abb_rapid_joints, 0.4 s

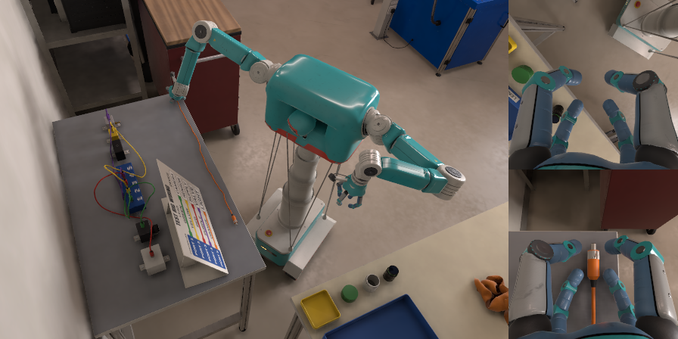R joints 31 108 -90 103 59 -61 -77, 122 -754 29, -34 -59 -73, -36 80 -47, 38, tips 0 -26 123, 26 0 123, 0 26 123, -26 0 123. L joints 61 84 -34 128 -72 97 -45, 344 307 271, 6 -11 -99, -29 -95 9, 39, tips 0 26 123, 26 0 123, 0 -26 123, -26 0 123. Torso joints 489. Base. Camera 1212 445 1419, -53 -32 -78, -58 81 6
T_ROB_R: MoveAbsJ [31.5,107.9,-89.9,102.8,58.6,-60.7,-77.2], vmax, fine, tool0;
T_ROB_R: g_MoveTo 38.3;
T_ROB_R: Set_thumb [0.0,-25.9,122.9];
T_ROB_R: Set_index [25.9,0.0,123.2];
T_ROB_R: Set_middle [0.0,25.8,122.9];
T_ROB_R: Set_ring [-26.0,0.0,123.0];
T_ROB_L: MoveAbsJ [61.2,84.3,-34.5,128.1,-72.2,96.5,-45.2], vmax, fine, tool0;
T_ROB_L: g_MoveTo 38.8;
T_ROB_L: Set_thumb [0.0,25.9,123.0];
T_ROB_L: Set_index [25.6,0.0,122.7];
T_ROB_L: Set_middle [0.0,-26.3,122.7];
T_ROB_L: Set_ring [-25.8,0.0,122.7];
Set_torso [489.2];
Set_base [0.0,0.0,0.0];

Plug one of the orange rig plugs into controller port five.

T_ROB_R: MoveAbsJ [30.7,106.6,-90.4,101.7,57.7,-59.1,-76.7], vmax, fine, tool0;
T_ROB_R: g_MoveTo 27.5;
T_ROB_R: Set_thumb [0.0,-20.1,122.9];
T_ROB_R: Set_index [19.1,0.0,123.2];
T_ROB_R: Set_middle [0.0,19.7,122.9];
T_ROB_R: Set_ring [-19.3,0.0,123.0];
T_ROB_L: MoveAbsJ [61.3,84.2,-34.5,128.1,-72.2,96.6,-45.0], vmax, fine, tool0;
T_ROB_L: g_MoveTo 39.1;
T_ROB_L: Set_index [25.7,0.0,122.6];
T_ROB_L: Set_middle [0.0,-26.2,122.8];
T_ROB_L: Set_ring [-25.7,0.0,122.7];
Set_base [-0.3,0.0,0.0];
